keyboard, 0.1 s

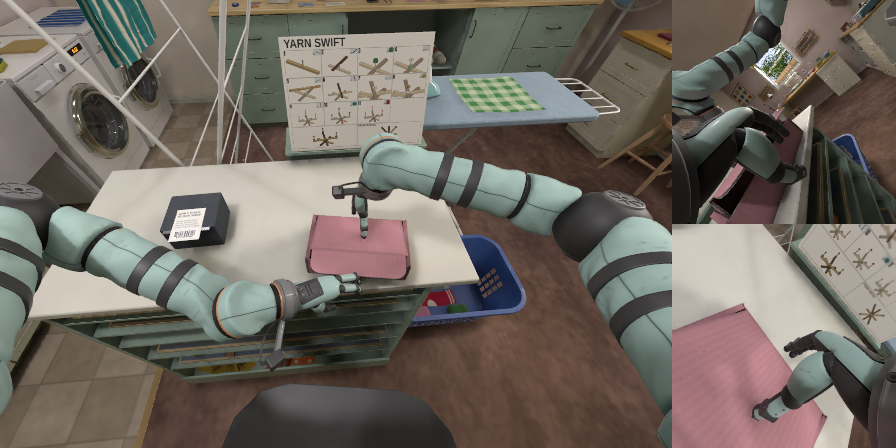R 52 475 383, -2 95 -32, -11 31 94, 81, tips 13 -6 103, 18 89 104, 3 90 105. L 13 490 209, 45 87 21, -78 50 -38, 45, tips 12 -11 104, 18 -68 105, 3 -68 106. Base. Camera 550, 0 78 62, 100 0 0

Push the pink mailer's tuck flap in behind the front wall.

R> s3 L> w1 x1
